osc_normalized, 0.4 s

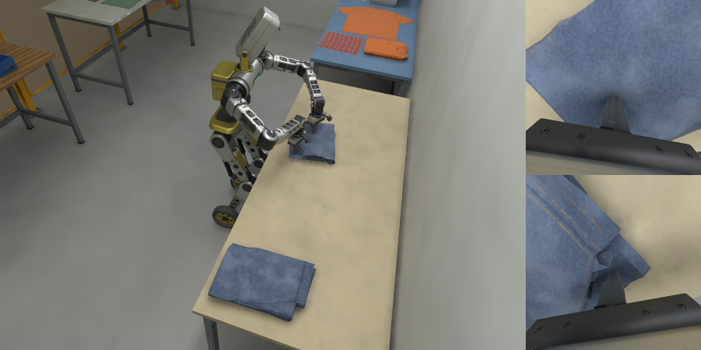R 393 -106 821, 0 0 -100, -37 -93 0, 0. L 459 102 826, 1 -1 -100, -50 -86 0, 0. Base. Camera 630 -1663 2205, -18 67 -72, 95 30 4

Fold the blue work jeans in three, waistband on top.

[0.032, -0.030, -0.001, 0.007, 0.006, 0.106, 1.00, -0.051, -0.006, 0.001, 0.006, -0.005, 0.089, 0.99, 0.000, 0.000, 0.000]
